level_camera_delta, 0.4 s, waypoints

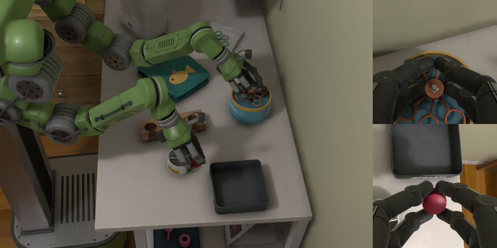R 33 1213 833, 46 85 -26, 4 -32 -95, 2, tips 19 -9 146, 18 9 146, -18 9 147, -18 -10 146. L 227 1243 1138, 69 69 -20, -27 0 -96, 0, tips 18 6 147, 18 -8 147, -18 -19 147, -18 20 147. Base. Camera 1350, 0 78 62, 100 -1 0

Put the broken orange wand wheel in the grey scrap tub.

R501503480506500496501t499500500i500500501m500500500r500500500 L500481500500500500501t500498498i500504497m500505498r500494498
